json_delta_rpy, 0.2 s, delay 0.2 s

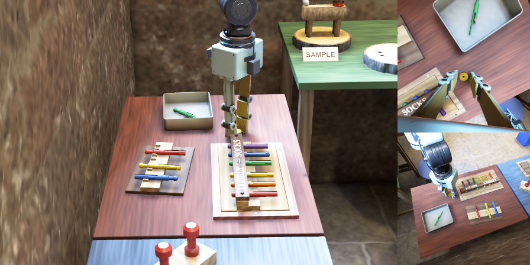R 869 113 27, 0 0 -100, -63 -78 0, 39. Camera 957 1704 837, 1 -89 -46, -100 0 -2

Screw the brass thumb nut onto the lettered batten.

{"arm": {"grip": 0.13}}
